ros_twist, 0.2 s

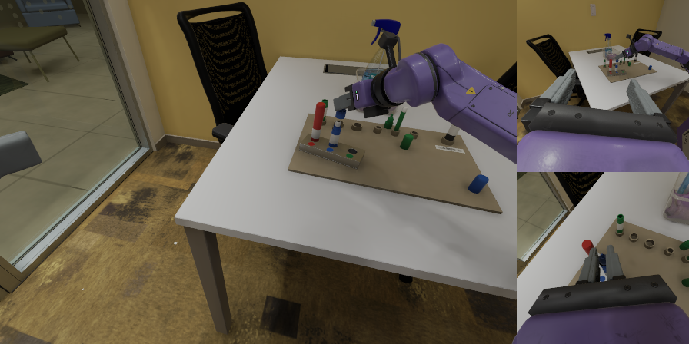R 604 -378 872, 82 6 -56, 7 -100 0, 17. L 378 139 1024, 57 -82 -8, -81 -55 -20, 94. Base. Camera 131 -25 1126, 73 -22 -65, -29 -96 0

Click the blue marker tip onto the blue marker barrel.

right_twist: {linear: {x: 0.000, y: 0.000, z: 0.000}, angular: {x: 0.00, y: 0.00, z: 0.00}}
right_gripper: {position: 0.000}
left_twist: {linear: {x: 0.000, y: 0.000, z: 0.000}, angular: {x: 0.00, y: 0.00, z: 0.00}}
left_gripper: {position: 0.094}
cmd_vel: {linear: {x: 0.000, y: 0.000}, angular: {z: 0.00}}
